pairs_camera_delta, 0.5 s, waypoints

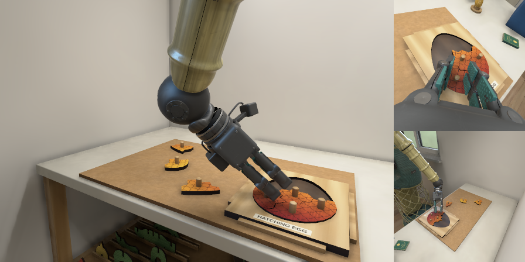R 142 95 475, 71 64 29, 18 23 -96, 32. Camera 256, 3 -97 -23

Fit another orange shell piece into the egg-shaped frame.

position x=-37 y=-59 z=+55
